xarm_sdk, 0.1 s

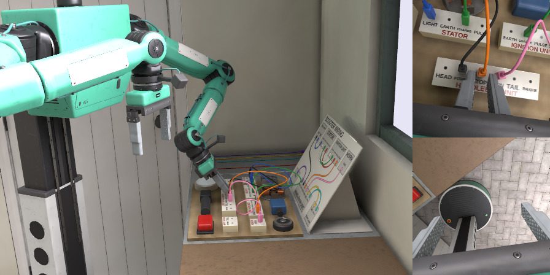R 456 -244 375, -1 0 -100, 1 -100 0, 110. L 395 269 61, 50 23 -83, 43 -91 0, 18. Base. Camera 1026 -1109 671, -43 86 -27, 90 43 -5
right.set_servo_cartesian([456.4, -243.9, 375.4, 180.0, 0.3, 0.5])
right.set_gripper_position(850)
left.set_servo_cartesian([395.3, 268.5, 61.0, 179.9, -33.5, 25.2])
left.set_gripper_position(137)
base.move(0.0, 0.0, 0.0)

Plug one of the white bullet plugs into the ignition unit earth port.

right.set_servo_cartesian([456.1, -244.1, 375.5, 180.0, 0.3, 0.5])
left.set_servo_cartesian([381.6, 268.7, 90.6, 180.2, -31.4, 25.1])
